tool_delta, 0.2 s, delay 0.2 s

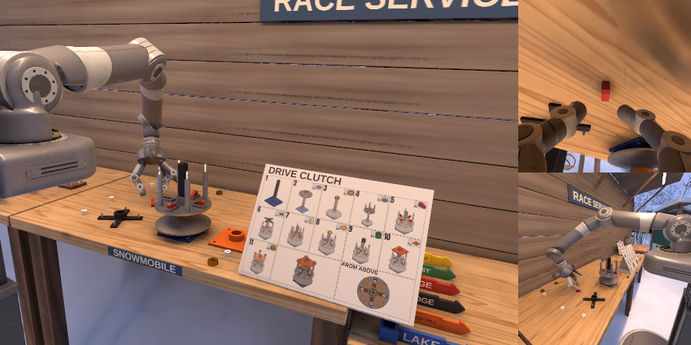R -389 438 1246, 10 90 -41, 97 0 24, 38, tips 0 -35 176, 30 124 157, 0 26 178, -30 125 157. Base. Camera 496, 1 27 96, 100 -5 0

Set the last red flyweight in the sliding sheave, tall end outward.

R501500501499500500487t500508498i500498501m500492497r500497503 B500500500
